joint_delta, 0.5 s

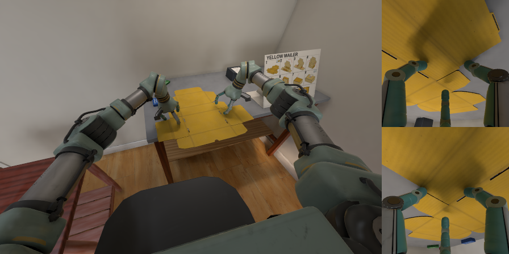R joints 81 36 -76 42 -118 98 47, 664 -353 25, 14 24 -96, -32 93 19, 82, tips 0 -49 147, 42 24 146, -42 24 146. L joints 76 3 -69 58 -143 100 101, 638 -40 25, 18 -23 -96, 17 97 -20, 81, tips 0 50 147, 42 -24 147, -42 -24 147. Torso joints 269. Base. Camera 99 -14 505, 67 -16 -73, -22 -97 0

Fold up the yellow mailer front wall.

R499495500489504504493499t500503500i500500500m500500500 L497501503498502497500502t500501500i500500500m500500500 B499502499
